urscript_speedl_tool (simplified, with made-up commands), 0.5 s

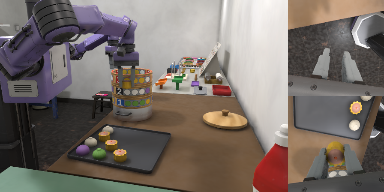R -67 204 915, 0 100 0, -100 0 -6, 35. L -177 211 1412, 0 100 0, -56 0 -83, 28. Base. Camera 1303, 0 27 96, 100 0 0

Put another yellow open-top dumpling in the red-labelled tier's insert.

right: speedl(in_tool([-0.206, -0.058, -0.092, 0.00, 0.00, -0.30]), a=5)
right: rq_move(162)
left: speedl(in_tool([0.000, 0.000, 0.000, 0.00, 0.00, 0.00]), a=5)
left: rq_move(178)
set_base([0.000, 0.000, 0.000])
